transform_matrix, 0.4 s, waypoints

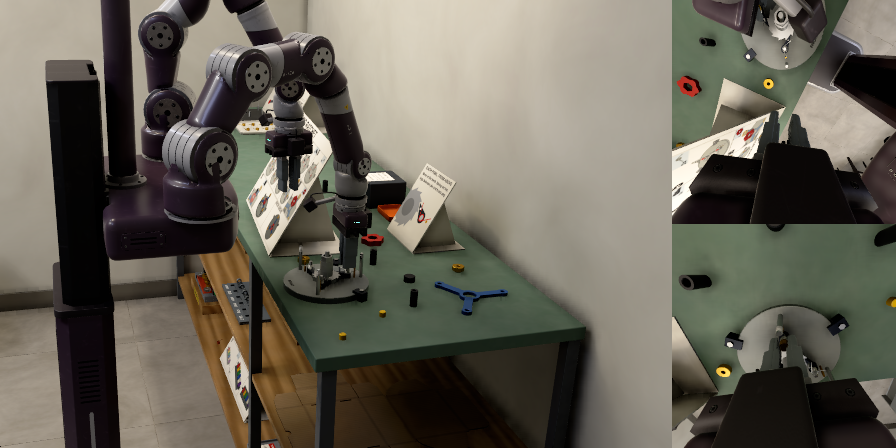R 412 -6 56, 0 0 -100, 0 -100 0, 12. L 307 121 198, 0 0 -100, -98 -19 0, 17. Base. Camera -170 -1611 756, 31 89 -34, 95 -31 4
right matrix: 1.000 -0.001 0.001 0.412 -0.001 -1.000 0.004 -0.006 0.001 -0.004 -1.000 0.056; gripper: 0.012
left matrix: 0.190 -0.982 0.004 0.307 -0.982 -0.190 -0.003 0.121 0.004 -0.003 -1.000 0.198; gripper: 0.017
base: 0.000 0.000 0.000

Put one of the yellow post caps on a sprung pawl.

right matrix: 1.000 -0.001 0.003 0.411 -0.001 -1.000 0.003 -0.006 0.003 -0.003 -1.000 0.046; gripper: 0.000
left matrix: 0.190 -0.982 0.004 0.306 -0.982 -0.190 -0.003 0.121 0.003 -0.004 -1.000 0.198
